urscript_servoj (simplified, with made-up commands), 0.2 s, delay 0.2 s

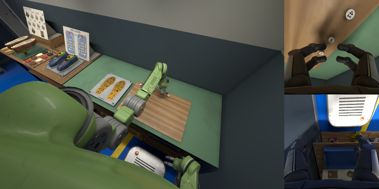R joints -5 -38 -6 128 149 102 63, 190 -188 686, 0 0 -100, 0 100 0, 126, tips 18 -74 147, 18 74 147, -18 74 147, -18 -74 147. L joints -5 17 50 35 156 113 -1, 638 97 873, 14 -23 -96, 87 50 0, 24, tips 18 20 130, 18 -20 130, -18 -20 130, -18 20 131. Torso joints 698. Base. Head 27 54. Camera 97 32 1535, 52 26 -81, 46 -89 0
right: servoj([-0.0870, -0.6563, -0.0982, 2.2253, 2.5921, 1.7727, 1.1080])
right: rq_move(0)
right: set_thumb([0.018, -0.074, 0.147])
right: set_index([0.018, 0.074, 0.147])
right: set_middle([-0.018, 0.074, 0.147])
right: set_ring([-0.018, -0.074, 0.147])
left: servoj([-0.0795, 0.2936, 0.8641, 0.6186, 2.7180, 1.9719, -0.0205])
left: rq_move(206)
left: set_thumb([0.018, 0.020, 0.130])
left: set_index([0.018, -0.020, 0.130])
left: set_middle([-0.018, -0.020, 0.130])
left: set_ring([-0.018, 0.020, 0.131])
set_torso([0.698])
set_base([0.000, 0.000, 0.0000])
set_head([0.4729, 0.9510])

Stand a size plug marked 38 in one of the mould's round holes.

right: servoj([-0.0862, -0.6563, -0.0982, 2.2253, 2.5924, 1.7728, 1.1071])
left: servoj([-0.0790, 0.2966, 0.8594, 0.6186, 2.7288, 1.9674, -0.0268])
left: rq_move(205)
left: set_index([0.018, -0.021, 0.130])
left: set_ring([-0.018, 0.020, 0.130])
set_base([0.000, 0.000, -0.0002])
